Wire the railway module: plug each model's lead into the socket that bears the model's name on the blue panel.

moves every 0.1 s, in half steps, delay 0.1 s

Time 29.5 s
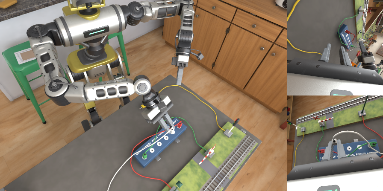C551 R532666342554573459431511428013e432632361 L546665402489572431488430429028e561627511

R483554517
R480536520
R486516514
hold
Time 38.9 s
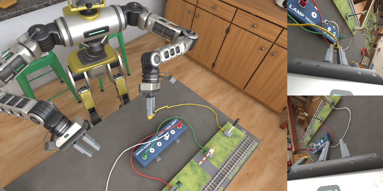C551 R463663319568567471428557461028e359635363 L513661355504571430459437434013e557636448

L522496459506514466500
L524500460508514467500
L523502462509512465500
L525504462509512465500
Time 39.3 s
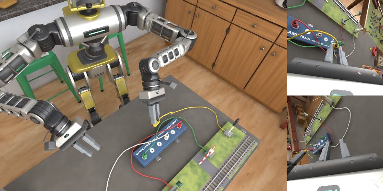C551 R463663319568567471428557461028e359635363 L517661346515572432438454436013e553631440

L525508462510514467500
L524512464512514468500
L523518466514514467500
L522524470514512467500
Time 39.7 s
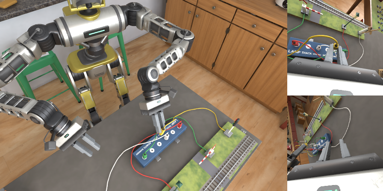C551 R463663319568567471428557461028e359635363 L523663338527572436423476441013e549627434

L517534477515512471500
L505550493512510479500
L493562508509506486500
L483554517505504493500
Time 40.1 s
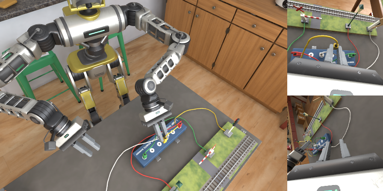C551 R463663319568567471428557461028e359635363 L525672334536573441416498446013e544627428

L482536521
L488516515500500500500
L495506507
hold
